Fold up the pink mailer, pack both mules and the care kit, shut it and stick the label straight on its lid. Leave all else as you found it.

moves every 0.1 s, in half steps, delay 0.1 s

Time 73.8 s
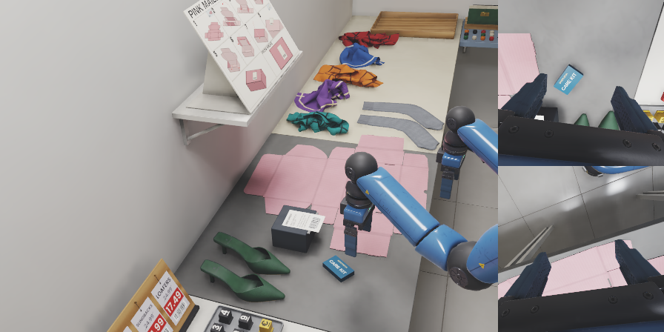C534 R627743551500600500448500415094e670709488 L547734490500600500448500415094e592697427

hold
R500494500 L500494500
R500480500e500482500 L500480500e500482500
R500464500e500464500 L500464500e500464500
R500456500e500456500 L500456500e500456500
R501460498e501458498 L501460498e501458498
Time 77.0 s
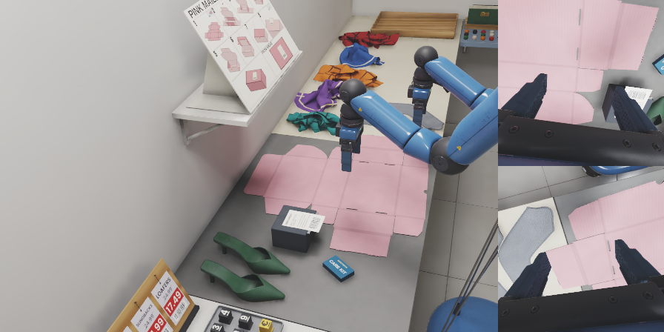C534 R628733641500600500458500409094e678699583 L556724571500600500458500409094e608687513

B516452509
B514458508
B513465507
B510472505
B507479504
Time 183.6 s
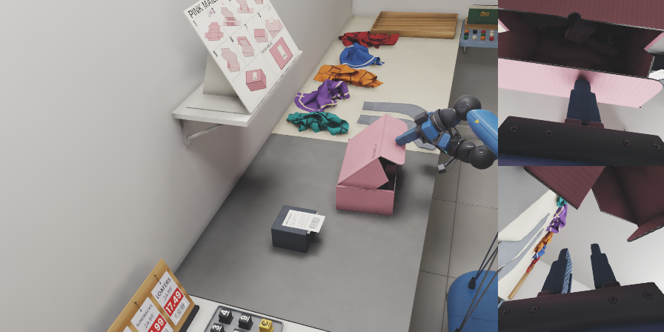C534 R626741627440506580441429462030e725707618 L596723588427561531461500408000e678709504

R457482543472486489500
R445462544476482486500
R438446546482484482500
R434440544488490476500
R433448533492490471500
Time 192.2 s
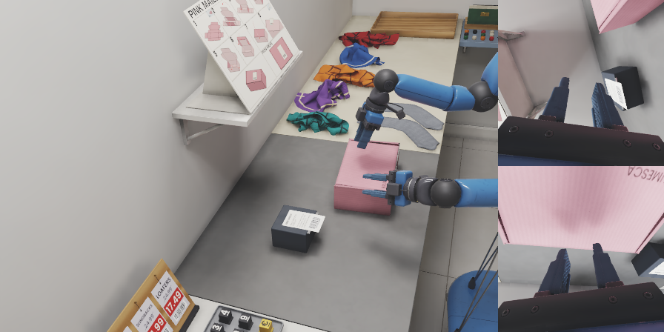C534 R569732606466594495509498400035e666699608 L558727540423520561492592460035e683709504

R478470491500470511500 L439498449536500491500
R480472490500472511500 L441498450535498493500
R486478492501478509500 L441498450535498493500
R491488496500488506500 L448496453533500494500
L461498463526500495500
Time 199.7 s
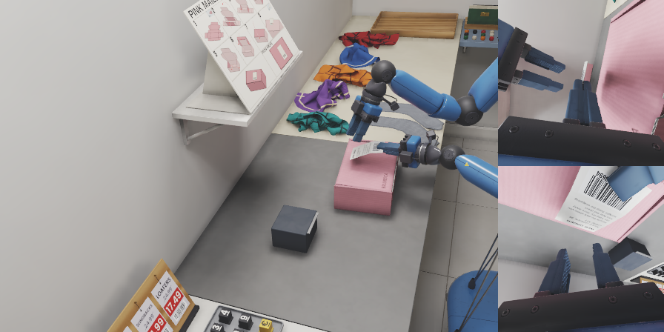C534 R564726604459590487531500405035e657712609 L584732598420513559513599496000e681727501

L501500498
R501502498 L502504501
R503512499501500498500 L504514502498500499500
R504526500 L506526502499498497500
R506538500502502496500 L506536502499498497500
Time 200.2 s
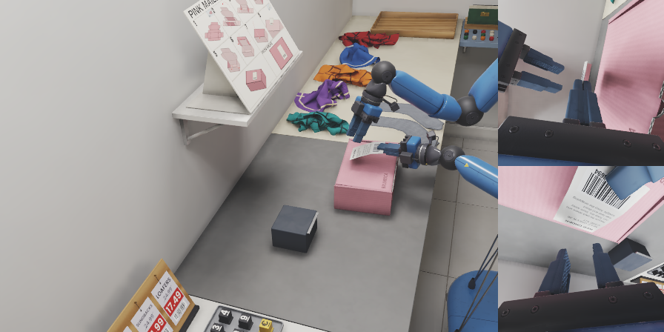C534 R564727604460591487531500405035e657712609 L585733598421514560514599495000e681727500

R507546499503502493500 L504538502497500497500
R505552498502500490500 L503534497497500492500
R503552497501500492500 L506528496497500490500
R503550499503500493500 L507524499497500492500
R504546500503500493500 L507518499497500492500
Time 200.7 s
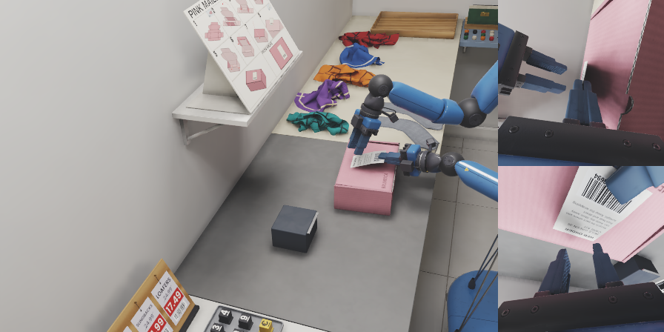C534 R565740603466593489530500405035e660714609 L586743598421520559519598493000e681727500

R502540501 L503510499
R500532500501500498500
R500524500
R501516498 L500500500500500500513
hold
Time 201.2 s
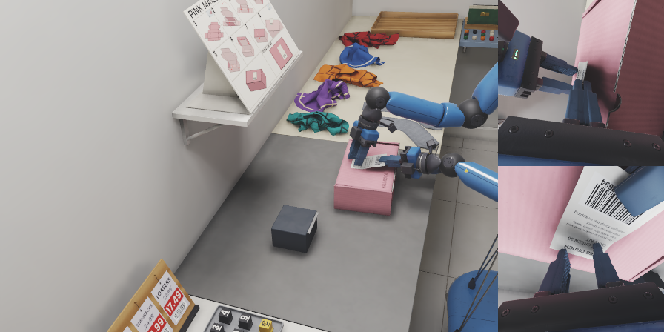C534 R566749603469595491530500405035e661714608 L586745598422523558523597492000e681727500

hold
hold
L500500500
hold
hold
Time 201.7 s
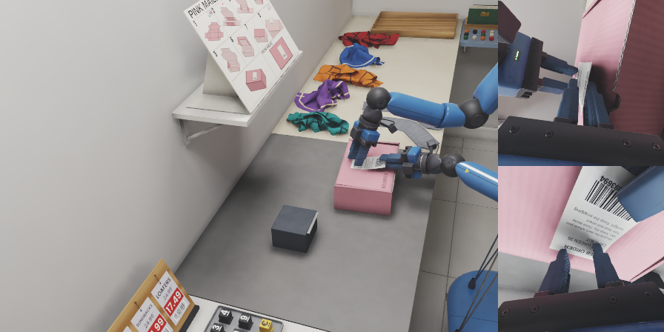C534 R566749603469595491530501405035e661714608 L587745598422523558523597492013e681727500

hold
L503500499
L520498493
R501510498 L534496479
R503500499 L534490453499500493500
R510488496 L524484430496500488500
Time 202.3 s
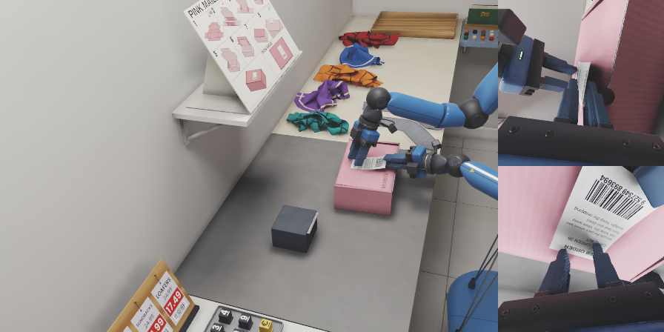C534 R566749603469595491530501405035e661714608 L591745595422523558523597492013e683727496

R535484488496500505500 L514480419495500487500
R555492482496500509500 L507478414496500488540
R543510485 L504476415496500490540
R518522494 L502476416496500490540
R503520499 L497478417497500490540
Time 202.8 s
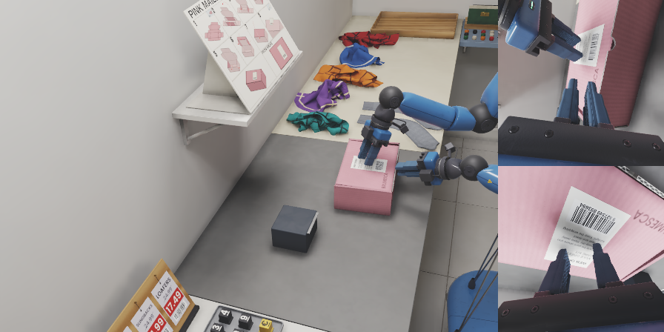C534 R574748600465593490530500405035e670719607 L595739574426534557534593488013e697723486

R499514502 L492478419497498490540
L490478418496498490540
R499512502 L491480423497500492500
R500500500498500499500 L493482439498500495500
R507488499 L495488459498500495500
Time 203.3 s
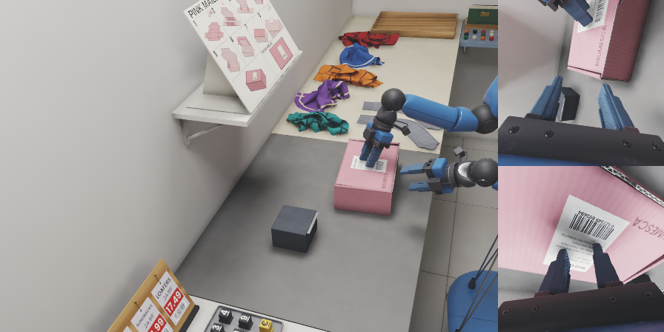C534 R575749600465593490530501405035e671720607 L594733551429543556542590486059e711720494

R534484490498500506500 L498494480
R555490482496500509500
R545508484497500507500
R520522493
R503522499
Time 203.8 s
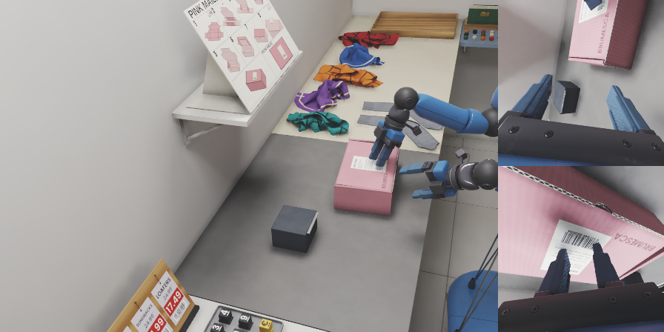C534 R583748598461591488530500404035e681723607 L594731545430545556544588485080e712720498

R497514501
hold
R497510501
R497496501
R496472500497500501540
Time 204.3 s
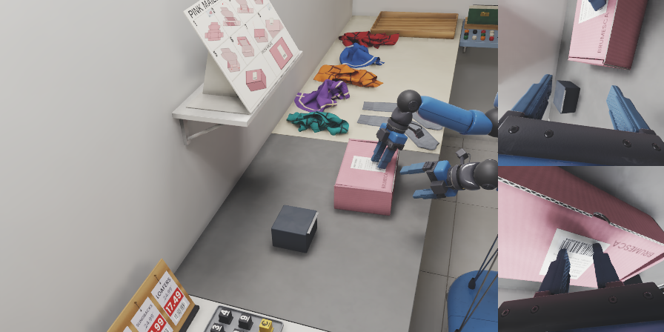C534 R584749597460591488530501404035e682724607 L594731545430545556544588485080e712720498

R490436503497500507540
R490410504495500511540
R488398504496500509540
R488404504497498507529
R492444503
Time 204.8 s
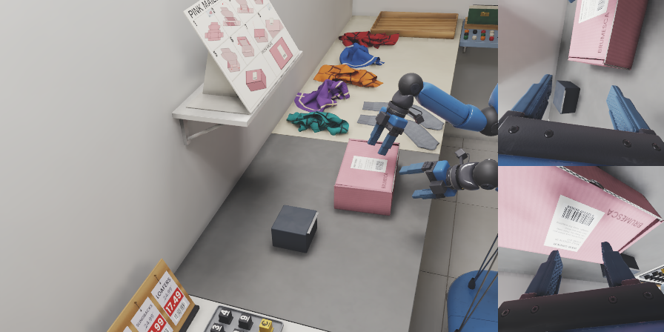C534 R582732598455588486530500404065e676722607 L594731545430545556544588485080e712720498

hold
hold
R500500500
hold
hold
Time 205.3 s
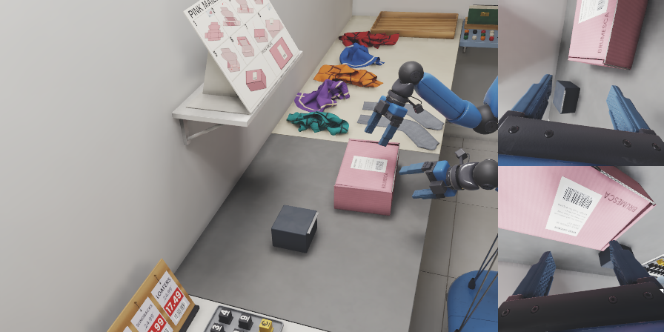C534 R581725599453587485530500405080e673720608 L594731545430545555544588485080e712720498

hold
hold
hold
hold
hold
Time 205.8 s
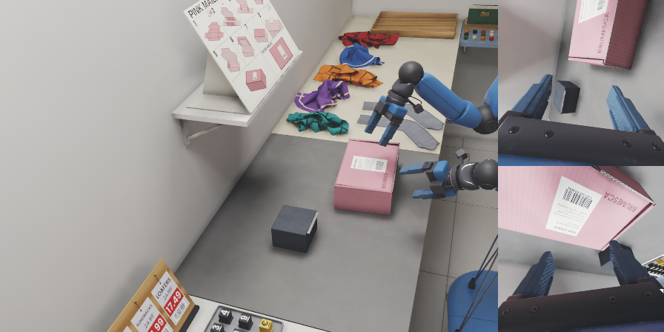C534 R581725598453587485530500405080e673720608 L594731545430545555544588485080e712720498

hold
hold
hold
hold
hold
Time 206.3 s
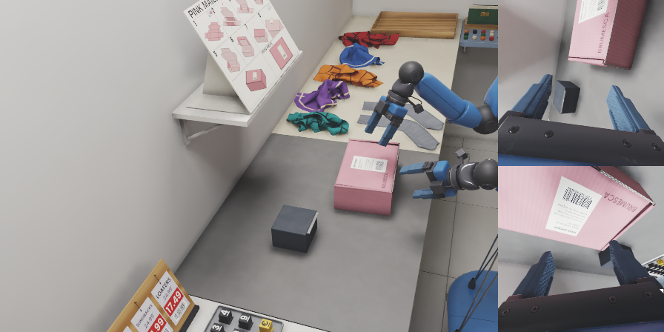C534 R581725598453587485530500405080e673720608 L594731545430545555544588485080e712720498

done
